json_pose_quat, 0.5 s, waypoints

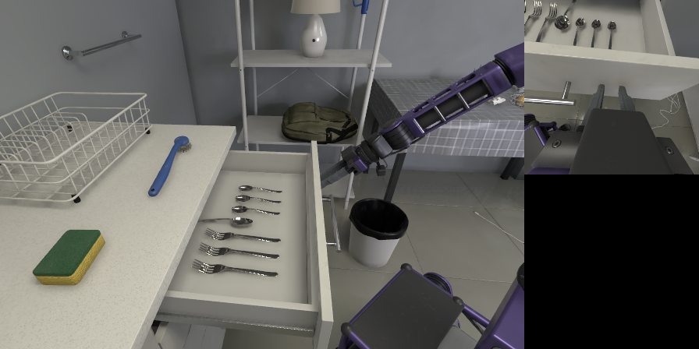R 558 -7 41, 52 52 -68, 71 -71 0, 26. Camera 133 540 534, 66 -50 -57, -62 -79 -3
{"arm": {"position": [0.558, -0.007, 0.041], "rotation": [0.153, -0.846, -0.350, -0.372], "gripper": 0.026}}

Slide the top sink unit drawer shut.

{"arm": {"position": [0.648, 0.075, 0.041], "rotation": [0.153, -0.846, -0.348, -0.374]}}
